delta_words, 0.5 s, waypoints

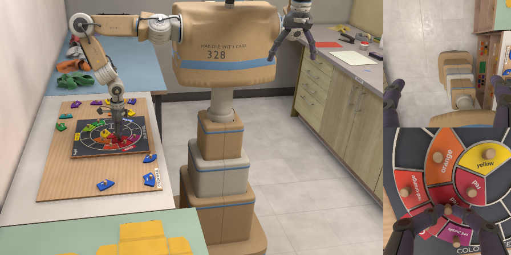R -292 851 1418, 0 100 2, 2 -2 100, 6, tips 0 -11 145, 0 12 146. L 338 389 1180, 0 100 0, -98 0 -19, 126, tips 0 75 146, 0 -74 147. Base. Camera 897, 1 49 87, 100 -3 0

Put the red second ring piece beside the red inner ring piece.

R up 13 near 1 tipaway 0 open 21t500488501i500511500 L right 0 B500500500
